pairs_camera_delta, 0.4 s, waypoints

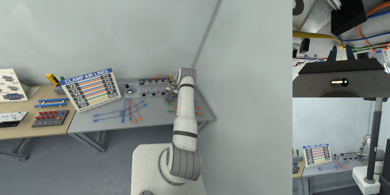R 208 30 944, -34 93 16, 87 38 -32, 29. Base. Camera 755, 0 -65 -76

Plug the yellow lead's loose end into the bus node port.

position x=+0 y=+2 z=+2 grip=-29
